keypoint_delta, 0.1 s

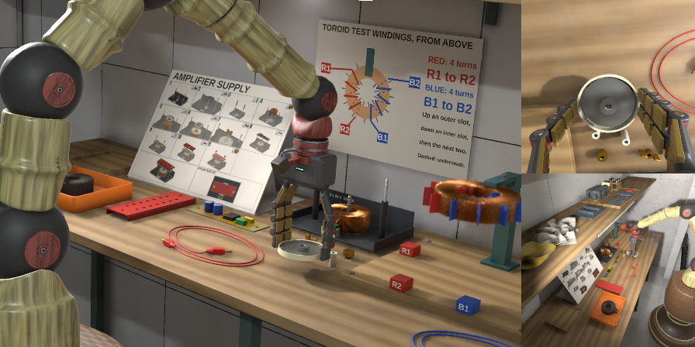R 110 533 1534, 0 100 0, -75 0 66, 90. Base. Camera 585, 1 25 97, 100 -6 0

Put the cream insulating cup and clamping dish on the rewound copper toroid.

R522484550496501505505500497 B500500500
